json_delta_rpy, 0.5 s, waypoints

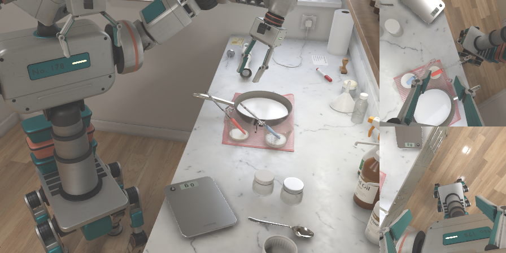R 337 63 416, 0 0 -100, 0 -100 0, 144. L 500 542 288, -12 -33 -94, -95 -22 20, 59. Camera 1398 -251 859, -71 43 -56, 53 85 0

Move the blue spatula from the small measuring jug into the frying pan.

{"right": {"position": {"x": 0.0, "y": -0.2, "z": -0.1}, "rotation": {"roll": 0.0, "pitch": 0.1, "yaw": 0.0}}, "left": {"position": {"x": 43.9, "y": 11.1, "z": -61.6}, "rotation": {"roll": -9.2, "pitch": -12.2, "yaw": -26.8}}}
